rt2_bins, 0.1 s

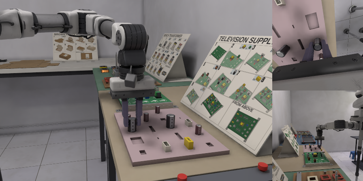R 654 -39 40, 0 1 -100, -98 -21 0, 23. Base. Camera 659 -623 279, 1 97 -25, 100 -1 0

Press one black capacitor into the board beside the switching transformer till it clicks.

0 128 128 134 128 128 128 255 128 128 128
